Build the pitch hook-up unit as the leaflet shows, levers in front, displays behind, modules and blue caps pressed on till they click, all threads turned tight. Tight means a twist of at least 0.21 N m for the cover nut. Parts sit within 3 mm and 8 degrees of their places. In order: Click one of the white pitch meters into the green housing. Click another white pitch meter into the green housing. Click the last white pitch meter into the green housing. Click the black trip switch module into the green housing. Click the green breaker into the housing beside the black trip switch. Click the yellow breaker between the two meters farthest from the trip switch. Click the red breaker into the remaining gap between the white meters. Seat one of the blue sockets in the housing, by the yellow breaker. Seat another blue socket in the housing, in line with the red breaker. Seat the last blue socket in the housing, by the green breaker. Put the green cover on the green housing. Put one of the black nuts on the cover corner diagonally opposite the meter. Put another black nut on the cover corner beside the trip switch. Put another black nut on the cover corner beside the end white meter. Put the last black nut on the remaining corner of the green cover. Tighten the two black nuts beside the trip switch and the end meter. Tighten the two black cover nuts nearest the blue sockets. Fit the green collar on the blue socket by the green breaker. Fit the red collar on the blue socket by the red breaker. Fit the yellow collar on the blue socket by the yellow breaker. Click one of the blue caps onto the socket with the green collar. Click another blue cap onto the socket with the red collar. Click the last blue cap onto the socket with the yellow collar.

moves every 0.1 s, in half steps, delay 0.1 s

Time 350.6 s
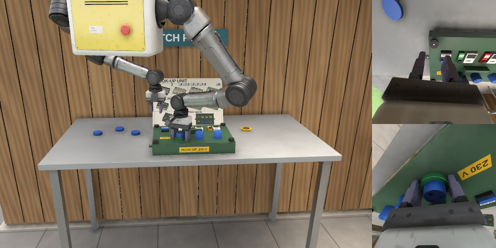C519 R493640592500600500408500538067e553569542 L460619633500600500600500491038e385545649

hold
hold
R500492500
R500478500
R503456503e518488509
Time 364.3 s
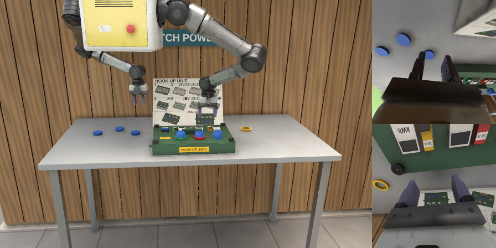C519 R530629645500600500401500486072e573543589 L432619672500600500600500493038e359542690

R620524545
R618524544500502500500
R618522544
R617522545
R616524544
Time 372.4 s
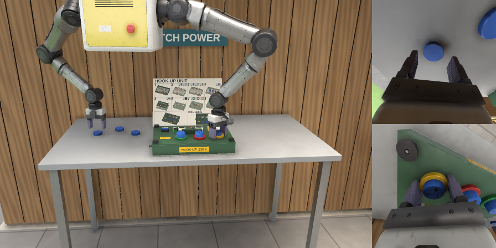C519 R537638596500600500420500440056e579526572 L376646647500600500599500487066e318546664

hold
hold
hold
R500502500500500500511 L500508500
L500518500
L498532501
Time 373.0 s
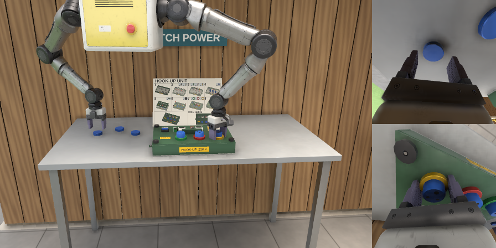C519 R537640596500600500420500439056e578527572 L376647647500600500599500487066e318546664

L498540501
L500534500
L500522500
L499510498
L499504498
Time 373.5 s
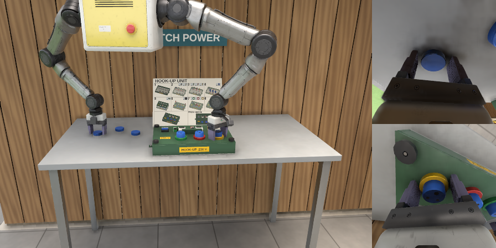C519 R537640596500600500420500439067e578527572 L376655647500600500599500487066e321550663

hold
L500500500500502500460
L500500500500502500460
L500500500500500500460
hold
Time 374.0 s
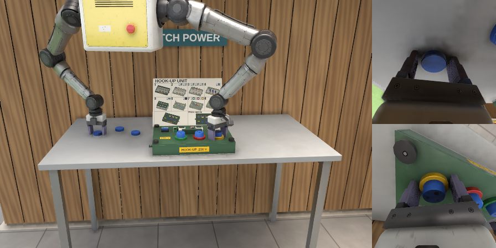C519 R537640596500600500420500439067e578527572 L376655647500600500599500487066e321550663

hold
L500500500500500500460
L500500500500500500460
L500500500500500500490
L500500500500500500490
L500500500500500500490
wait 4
R500494500 L500490500
R500484500 L500480500
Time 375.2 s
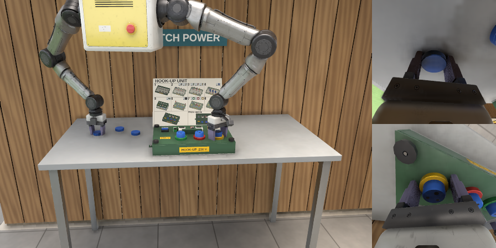C519 R537640596500600500420500439067e579527572 L376655647500600500599500487049e321550663

R500468500 L500468500
R500456500 L500460500
R500450500 L501462502
R500450500 L501472502
R500462500 L500486500
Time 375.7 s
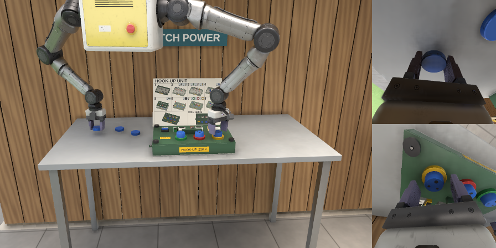C519 R537631596500600500420500440067e581520572 L376647647500600500599500487049e318546663

R500476500
R500490500
R500496500
hold
hold
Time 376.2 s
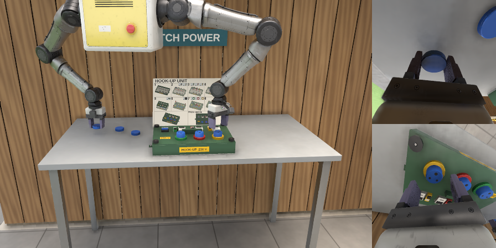C519 R537625596500600500420500440067e582515573 L376645647500600500599500487049e317545664

hold
B497500494
B494499484
B490497471
B486496459
B481495448
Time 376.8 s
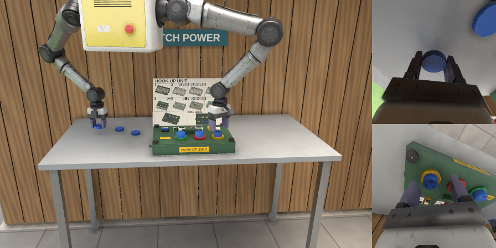C519 R538625587500600500417500444067e582515565 L379645648500600500598500481049e320545666

B478493439
B475490432
B474488425
B473487421
B472485418
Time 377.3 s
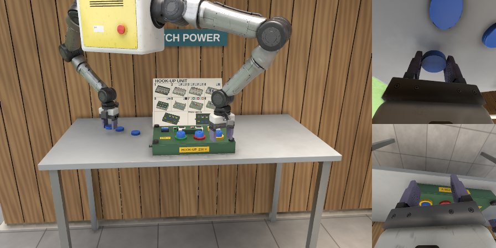C519 R536625549500600500406500465067e574515520 L396646645500600500591500459049e341545677

B473483419
B475482420
B478482423
B480482428
B483482436
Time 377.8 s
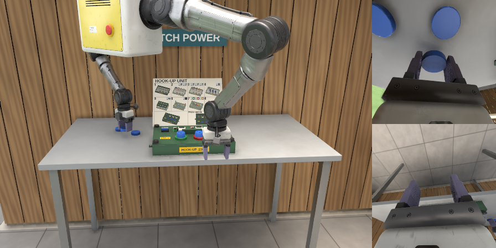C519 R525625506500600500400500493067e553515467 L419646637500600500576500435049e375545683

B487484445
B490487454
L500498503 B492490464
B495493476
B498497489
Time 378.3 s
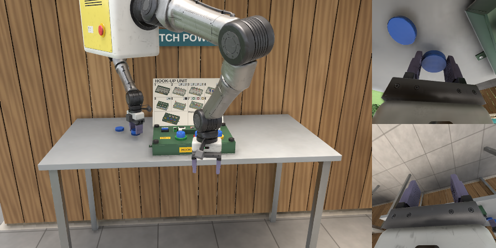C519 R516625481500600500401500510067e534515436 L433645629500600500563500422049e400545682

hold
hold
hold
hold
L500500500
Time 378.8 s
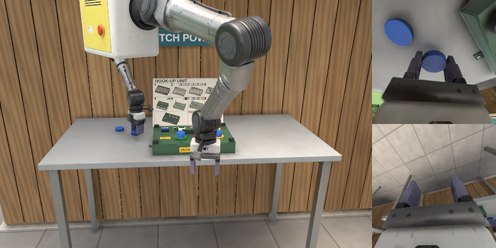C519 R515625480500600500401500511067e532515433 L434645629500600500562500422049e403545682

hold
hold
L500490500
L502478499
L507460496500494500500
L519448489500486500500
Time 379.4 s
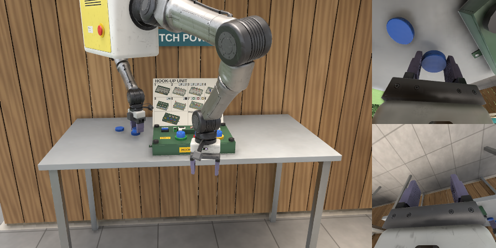C519 R515625480500600500401500511067e532515433 L434642629500600500563500422049e402544682

L540448474500468500500
L567456459500450500500
L588468443500434500500
L600476436500424500500
L605480432500418500500
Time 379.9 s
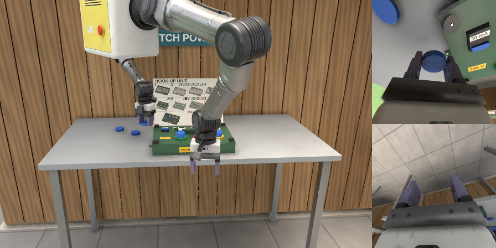C519 R515625480500600500401500511067e532515433 L450631619500600500589500454049e407547681

L608480432500416500500
L608478432500416500500e574556439
L608478432500418500500e575554434
L603480436500420500500e568550429
L597484438500424500500e563546426
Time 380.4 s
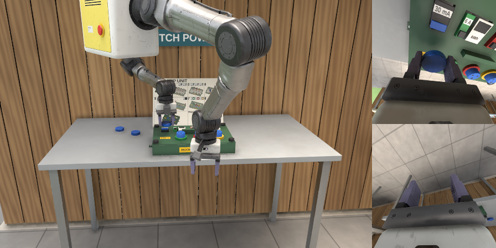C519 R515625480500600500401500511067e532515433 L477626602500600500597501526049e425562666

L576492451500440500500
L555502466500456497500
L528510484500476497500
L510512494
L502508499500498500500
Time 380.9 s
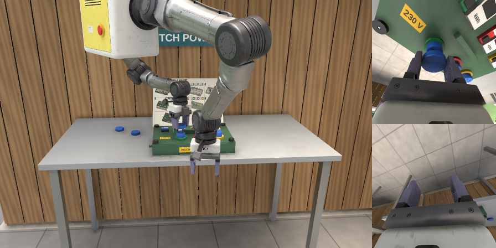C519 R515625480500600500401500511067e532515433 L492625592500600500578500562049e436570652

L500504500
L500502500
hold
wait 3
L498504501
L498510501
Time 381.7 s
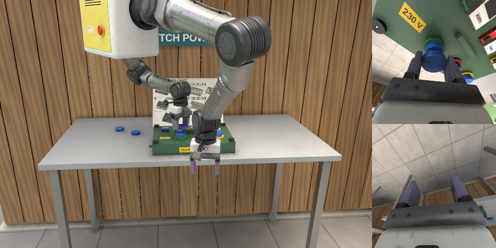C519 R515625480500600500401500511067e532515433 L493626592500600500578500563049e436571651

L498520501
L498526501
L498528501
L500528500
L500528500
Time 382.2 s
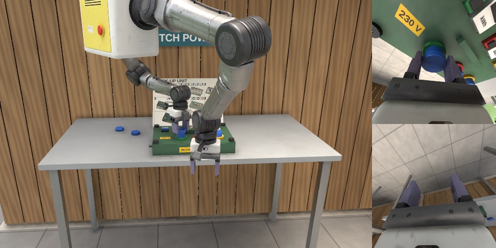C519 R515625480500600500401500511067e532515433 L492631593500600500578500563049e435572650

L500526500
L500524500
L498528501
L497530500502500499500
hold
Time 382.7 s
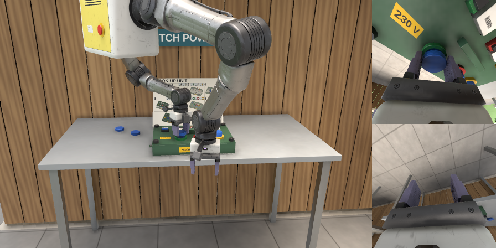C519 R515626481500600500401500511067e532515433 L493634593500600499578500563050e435572649

hold
hold
hold
L498518501
L498512501
L498504501
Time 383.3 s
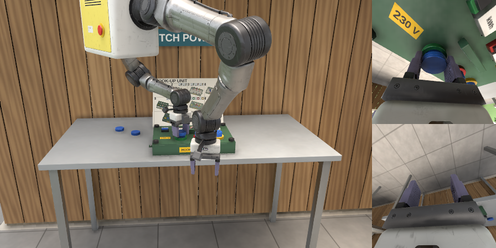C519 R515626480500600500401500511067e532515433 L493635593501600500578500562049e435573649

L498494501
L498490501
L500486500
hold
hold
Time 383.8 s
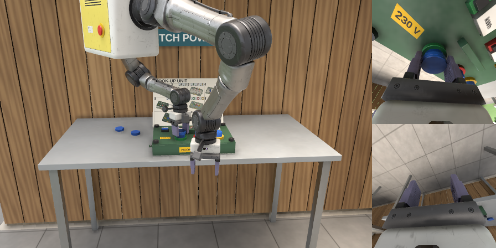C519 R515625480500600500401500511067e532515433 L492634593501600500578499563049e435573649

hold
L501500502
L501504502500500500515
L498506501
L498504501
hold
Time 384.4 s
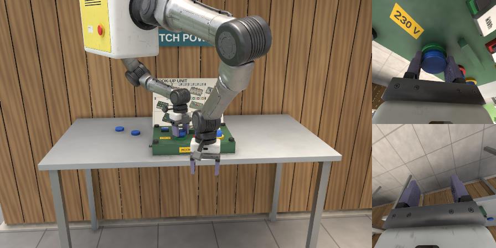C519 R515625480500600500401500511067e532515433 L492634593501600500578499563058e435573649

hold
hold
L499500498
L500490500
L498480501
L491466511
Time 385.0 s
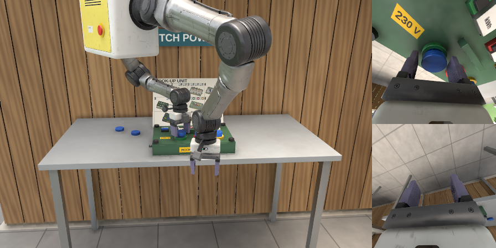C519 R515625480500600500401500511067e532515433 L492633593501600500578499563064e435572649

L477460519500500500503
L456464540
L434476558500502500500
L414490575
L407498582e406458569
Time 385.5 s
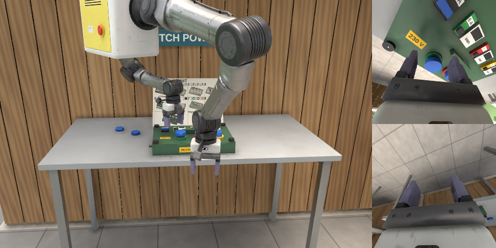C519 R515625480500600500401500511067e532515433 L482625602501600500578499562067e427569658

L404502584
L405500586
L404502584500502503500
L404502584
L404502584
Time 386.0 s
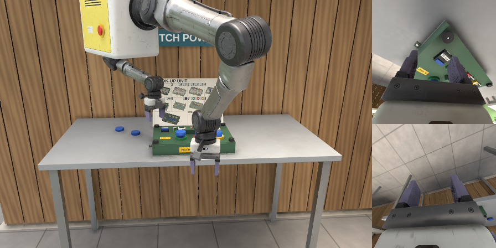C519 R515625480500600500401500511067e532515433 L457625624500600500579500561067e401555674

L404500584
L408504580500502500500
L414510575
L433528560
L452546543
